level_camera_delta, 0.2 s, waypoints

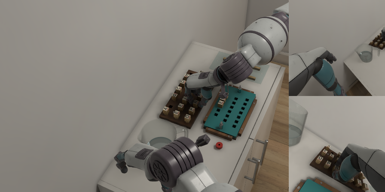R 88 1197 996, -7 100 3, -88 -7 48, 5, tips 22 39 153, 24 75 156, 9 55 93. L -77 935 527, -1 100 -1, 76 0 -65, 119, tips 22 14 152, 30 -130 154, 6 -130 154. Camera 1242, -7 75 65, 100 9 0

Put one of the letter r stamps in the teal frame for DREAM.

R500489500500500500495t500504499i500495498m500500498 L500500500
